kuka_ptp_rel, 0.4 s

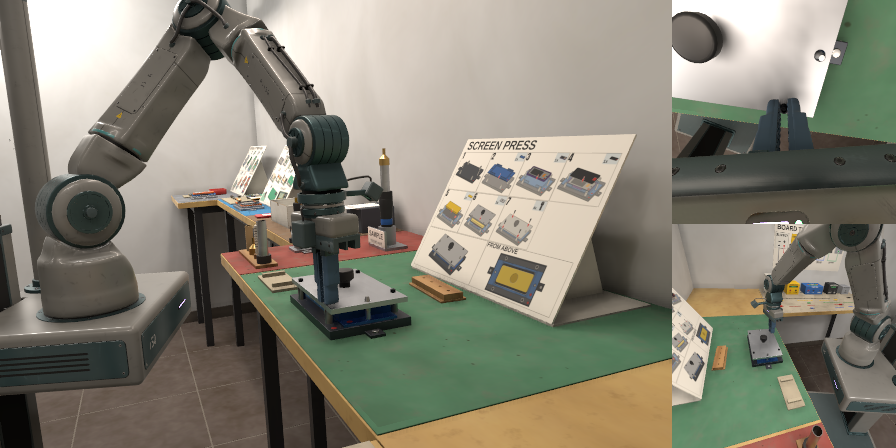R joints -36 36 -65 124 45 49 90, 446 -112 58, 0 0 -100, 53 -85 0, 7. Torso joints 445. Base. Camera 430 -882 283, 4 99 -16, 100 -5 -6

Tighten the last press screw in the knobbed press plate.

PTP_REL {A1 7.58, A2 -6.57, A3 11.23, A4 0.05, A5 -10.12, A6 -5.25, A7 -41.12}
GRIP(21.9)
